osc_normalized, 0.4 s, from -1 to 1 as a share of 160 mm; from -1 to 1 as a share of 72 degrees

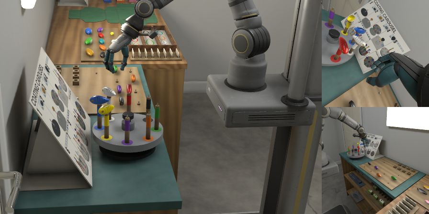R 515 4 189, 0 -1 -100, 90 43 0, 25, tips 13 21 104, 21 58 106, 5 58 105. Base. Camera 619 1561 785, -15 -89 -43, -99 14 5

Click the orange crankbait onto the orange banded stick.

[-0.144, -0.539, -0.167, 0.002, -0.001, -0.092, 0.38, 0.000, 0.000, 0.000, 0.000, 0.000, 0.000, 0.000, 0.000, 0.000, 0.000, 0.000, 0.000]
